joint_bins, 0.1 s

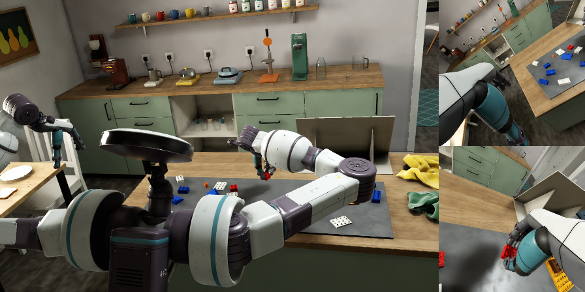R joints 118 46 -82 112 -128 94 -93, 769 -168 103, 1 1 -100, 92 -40 0, 27, tips 22 34 153, 34 81 155, 9 82 154. L joints 118 107 -33 131 110 -96 31, 361 459 395, 0 0 -100, -100 0 0, 119, tips 21 14 152, 30 -130 154, 6 -130 154. Torso joints 373. Base. Camera -707 -503 962, 85 31 -42, 28 -95 -13

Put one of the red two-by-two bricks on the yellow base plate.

127 134 129 128 128 135 137 26 128 128 128 128 128 128 128 128 128 128 128 128 128 128 128 128 255 128 128 128 128 128 128 128 128 128 128 128 128 128
